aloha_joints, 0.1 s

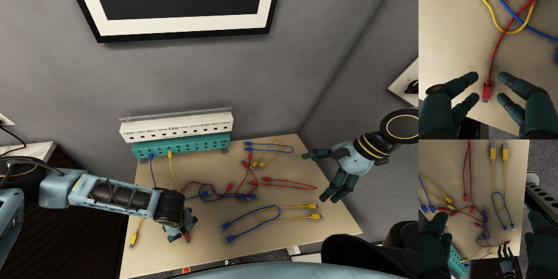R joints 61 119 -70 135 110 -70 -156, 282 -372 1021, 5 26 -97, -98 19 0, 112, tips 18 -66 131, 19 66 131, -19 66 131, -19 -66 131. L joints 74 27 -118 124 56 -70 -137, 258 62 820, 0 0 -100, 45 -89 0, 28, tips 19 22 131, 19 -22 131, -19 -22 131, -19 22 131. Torso joints 753. Base. Camera 127 -14 1448, 63 -11 -77, -17 -99 0
[1.291, 0.479, -2.067, 2.160, 0.981, -1.226, -2.394, 0.25, 0.019, 0.022, 0.131, 0.019, -0.022, 0.131, -0.019, -0.022, 0.131, -0.019, 0.022, 0.131, 1.070, 2.077, -1.224, 2.352, 1.918, -1.220, -2.722, 1.00, 0.018, -0.066, 0.131, 0.019, 0.066, 0.131, -0.019, 0.066, 0.131, -0.019, -0.066, 0.131, 0.753, 0.000, 0.000, 0.000]

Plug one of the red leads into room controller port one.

[1.275, 0.447, -2.114, 2.106, 0.943, -1.177, -2.510, 0.24, 0.019, 0.022, 0.131, 0.019, -0.022, 0.131, -0.019, -0.022, 0.131, -0.019, 0.022, 0.131, 1.070, 2.077, -1.224, 2.352, 1.919, -1.220, -2.722, 1.00, 0.018, -0.066, 0.131, 0.019, 0.066, 0.131, -0.019, 0.066, 0.132, -0.019, -0.066, 0.131, 0.753, 0.000, 0.000, 0.000]
